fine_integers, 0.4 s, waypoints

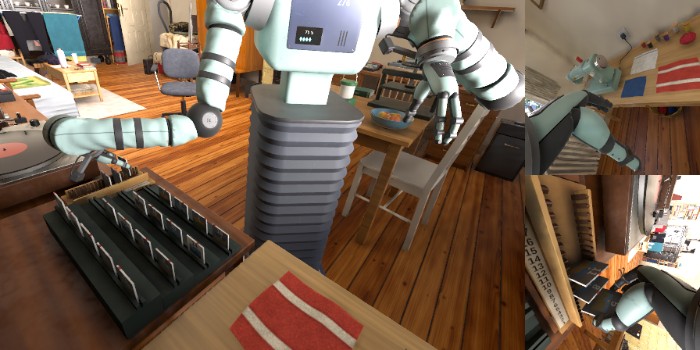R 120 -540 828, -42 59 -69, -72 -68 -14, 30, tips 13 10 104, 13 68 105, 5 38 53. L 389 113 1060, 0 0 -100, -100 0 0, 81, tips 13 10 103, 18 -89 104, 3 -90 105. Base. Camera 807 -256 1217, -84 15 -52, 13 99 7
12024,-53978,82836,-23778,9353,9109,3041,1255,983,10433,1282,6772,10525,513,3796,5287,38907,11343,105984,22209,-22203,-20,8060,1272,1034,10331,1782,-8906,10425,346,-8955,10524,0,0,0

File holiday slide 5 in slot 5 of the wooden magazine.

11848,-54172,82273,-23911,9522,9200,1531,1288,1902,10343,1317,5964,10455,513,3798,5279,38901,11333,105974,22210,-22204,-6,8060,1272,1034,10331,1782,-8906,10425,346,-8955,10524,-4,-9,2
